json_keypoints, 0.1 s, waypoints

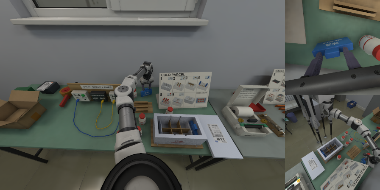R 929 -57 86, 1 0 -100, -33 95 0, 54. Base. Camera 252 -2 658, 72 -2 -70, -3 -100 0
{"arm": {"points": [928.3, -56.7, 206.1, 941.3, -91.4, 86.2, 917.3, -21.8, 86.0]}, "base": [0.0, 0.0, 0.000]}

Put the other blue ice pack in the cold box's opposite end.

{"arm": {"points": [928.2, -56.7, 206.1, 937.3, -79.5, 86.1, 921.4, -33.6, 86.1]}, "base": [0.2, -0.1, 0.000]}
